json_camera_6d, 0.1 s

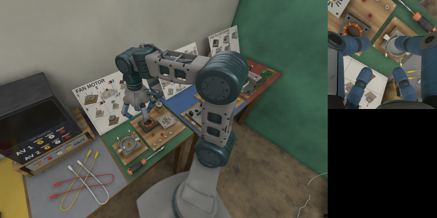R -108 21 660, 0 67 74, -85 39 -35, 58, tips 0 -38 157, 39 0 158, 0 39 158, -39 0 158. Base. Camera 1562, 0 -66 -75
{"arm": {"position": [-0.108, 0.021, 0.660], "rotation": [0.522, 0.634, -0.571, -0.853, 0.390, -0.346], "gripper": 0.058, "thumb": [0.000, -0.038, 0.157], "index": [0.039, 0.000, 0.158], "middle": [0.000, 0.039, 0.158], "ring": [-0.039, 0.000, 0.158]}, "base": [0.000, 0.000, 0.000]}

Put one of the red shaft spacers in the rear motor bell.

{"arm": {"position": [-0.081, 0.044, 0.704], "rotation": [0.406, 0.679, -0.612, -0.914, 0.304, -0.269], "gripper": 0.037, "thumb": [0.000, -0.026, 0.157], "index": [0.026, 0.000, 0.158], "middle": [0.000, 0.026, 0.158], "ring": [-0.026, 0.000, 0.158]}, "base": [0.000, 0.000, 0.000]}
